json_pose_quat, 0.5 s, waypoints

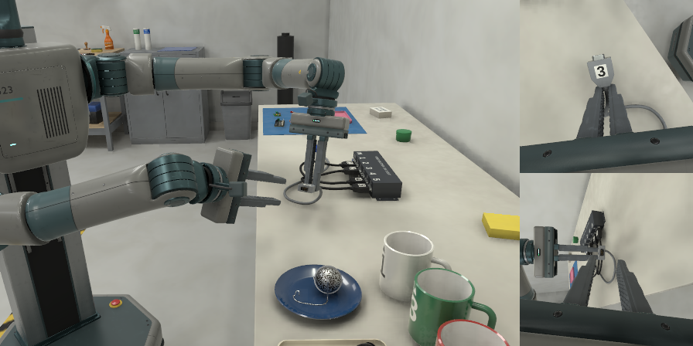R 723 242 124, -1 92 -38, 1 -38 -92, 34. L 693 399 76, 10 -27 -96, -95 -32 0, 8. Camera 1267 -337 484, -66 65 -37, 71 71 -2
{"right": {"position": [0.723, 0.242, 0.124], "rotation": [0.556, -0.831, -0.005, 0.000], "gripper": 0.034}, "left": {"position": [0.693, 0.399, 0.076], "rotation": [0.083, 0.803, -0.578, 0.119], "gripper": 0.008}}

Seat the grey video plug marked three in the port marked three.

{"right": {"position": [0.725, 0.151, 0.161], "rotation": [0.557, -0.830, -0.007, 0.003]}, "left": {"position": [0.620, 0.420, 0.085], "rotation": [0.014, 0.973, -0.225, 0.057], "gripper": 0.000}}
